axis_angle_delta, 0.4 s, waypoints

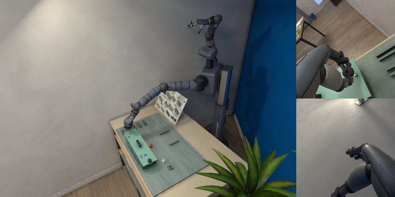R 222 9 825, 68 7 -73, 59 54 60, 96, tips 15 -12 123, 21 106 124, 4 106 125, -13 107 122, -28 104 102. L 506 786 147, 0 0 -100, -50 -87 0, 22, tips 15 -27 124, 25 -64 126, 7 -64 126, -10 -42 56, -22 -41 51. Base. Camera -393 1673 1219, 50 -68 -53, -84 -54 -10

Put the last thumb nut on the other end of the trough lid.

right position: 0.0 0.0 0.0; thumb: 0.0 0.0 0.0
left position: 0.0 -0.2 -1.6; rotation: 0.86 0.50 0.01 2.3; gripper: 0.7; thumb: 0.4 -2.3 -0.7; index: -0.2 1.0 -0.3; middle: -0.1 1.2 -0.5; ring: 0.0 -0.1 0.0; little: 0.1 0.0 0.0
base: 0.0 0.0 0.0
